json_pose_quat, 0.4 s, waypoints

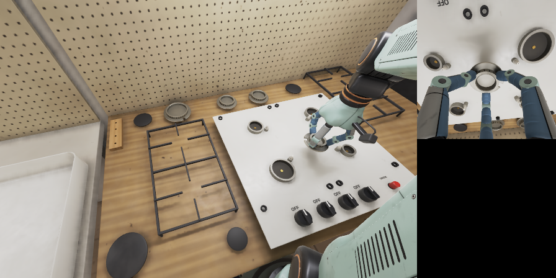R 267 -226 938, 0 1 -100, 62 78 1, 42, tips 0 -29 146, 24 14 146, -26 14 146. Base. Head -17 53. Camera 65 188 1350, 58 -18 -79, -30 -96 0
{"arm": {"position": [0.267, -0.226, 0.938], "rotation": [0.001, -0.331, -0.944, -0.007], "gripper": 0.042, "thumb": [0.000, -0.029, 0.146], "index": [0.024, 0.014, 0.146], "middle": [-0.026, 0.014, 0.146]}, "base": [0.000, 0.000, 0.000], "head": [-0.300, 0.918]}

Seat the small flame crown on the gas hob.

{"arm": {"position": [0.242, -0.322, 0.936], "rotation": [0.000, -0.275, -0.961, 0.001], "gripper": 0.028, "thumb": [0.000, -0.008, 0.137], "index": [0.000, 0.000, 0.133], "middle": [-0.002, -0.003, 0.133]}, "base": [-0.001, 0.000, 0.000]}
